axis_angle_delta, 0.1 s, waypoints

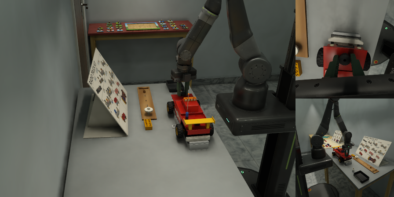R 336 -128 105, 0 0 -100, -98 -20 0, 26. Base. Camera 673 1165 776, -11 -88 -47, -99 13 0

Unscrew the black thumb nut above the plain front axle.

position: -0.1 0.2 0.0; rotation: 0.00 0.00 1.00 28.1; gripper: 2.2
base: 0.0 -0.1 0.0
